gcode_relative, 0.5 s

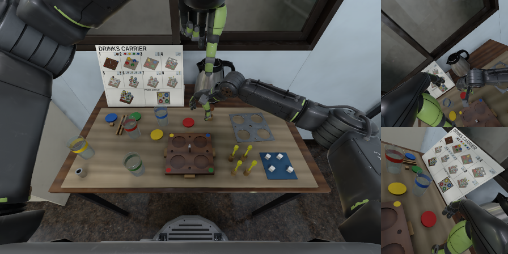R 562 -41 108, -4 7 -100, 78 63 2, 69, tips 15 5 124, 24 89 125, 6 89 125, -10 40 66, -21 39 59. L 425 -36 430, 0 0 -100, -100 0 0, 96, tips 15 12 123, 23 -106 124, 6 -106 125, -10 -40 66, -21 -39 60. Base. Head 0 52. Camera 99 -1 590, 62 0 -78, 0 -100 0

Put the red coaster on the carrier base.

T1 G91 G1 X15.9 Y44.8 Z-36.7 A-3.4 B-1.4 C5.3 S68.3
T2 G91 G1 X0.0 Y0.9 Z0.0
